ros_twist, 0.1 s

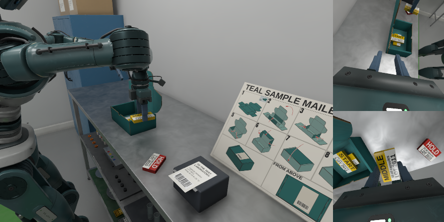R 426 -182 120, 0 0 -100, -15 -99 0, 49. L 522 192 189, 2 -74 -67, -100 -3 0, 36. Base. Camera 78 -884 474, 51 76 -40, 83 -56 -1

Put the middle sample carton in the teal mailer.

right_twist: {linear: {x: 0.104, y: 0.204, z: -0.009}, angular: {x: -0.02, y: 0.00, z: 0.41}}
right_gripper: {position: 0.047}
left_twist: {linear: {x: 0.000, y: 0.000, z: 0.000}, angular: {x: 0.00, y: 0.00, z: 0.00}}
left_gripper: {position: 0.036}
cmd_vel: {linear: {x: 0.000, y: 0.000}, angular: {z: 0.00}}
